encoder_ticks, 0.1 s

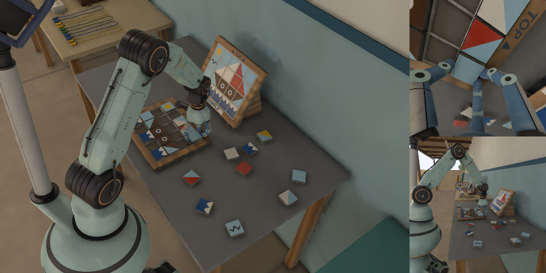R joints -2 28 108 -2 35 24, 461 13 34, 1 -2 -100, 94 -34 1, 37, tips 0 -53 147, 12 6 146, -12 6 147. Torso joints 270. Base. Camera -298 -577 1074, 54 40 -74, 60 -80 1
2024,2370,3273,2022,2451,2317,37,0,-53,147,12,6,146,-12,6,147,270,0,0,2048

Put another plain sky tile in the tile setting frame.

2025,2370,3274,2022,2450,2317,22,0,-46,146,9,2,144,-9,1,144,270,0,0,2048
